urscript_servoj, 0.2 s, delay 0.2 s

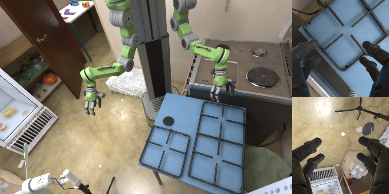R joints 48 -11 41 91 44 -124 17, 387 -536 888, 25 -27 -93, 89 -32 33, 69, tips 18 -43 147, 18 42 147, -18 42 147, -18 -42 147. L joints 7 -23 76 57 33 -106 131, 564 259 892, 38 6 -92, 25 -97 4, 82, tips 18 49 146, 18 -49 147, -18 -50 147, -18 49 147. Torso joints 698. Base. Camera 1053 -204 1659, -64 2 -76, 22 96 -16
servoj([0.8378, -0.1913, 0.7226, 1.5941, 0.7604, -2.1695, 0.2953]) # right
rq_move(115) # right
set_thumb([0.018, -0.043, 0.147]) # right
set_index([0.018, 0.042, 0.147]) # right
set_middle([-0.018, 0.042, 0.147]) # right
set_ring([-0.018, -0.042, 0.147]) # right
servoj([0.1223, -0.3945, 1.3177, 0.9941, 0.5748, -1.8472, 2.2875]) # left
rq_move(89) # left
set_thumb([0.018, 0.049, 0.146]) # left
set_index([0.018, -0.049, 0.147]) # left
set_middle([-0.018, -0.050, 0.147]) # left
set_ring([-0.018, 0.049, 0.147]) # left
set_torso([0.698])
set_base([0.000, 0.000, 0.0000])

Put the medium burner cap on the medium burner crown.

servoj([0.8384, -0.1912, 0.7227, 1.5938, 0.7612, -2.1696, 0.2950]) # right
rq_move(114) # right
set_thumb([0.018, -0.043, 0.146]) # right
set_index([0.018, 0.043, 0.147]) # right
set_middle([-0.018, 0.043, 0.147]) # right
set_ring([-0.018, -0.043, 0.147]) # right
servoj([-0.0728, -0.2635, 1.2270, 0.8684, 0.5518, -1.7826, 2.2499]) # left
rq_move(90) # left
set_index([0.018, -0.048, 0.147]) # left
set_middle([-0.018, -0.049, 0.147]) # left
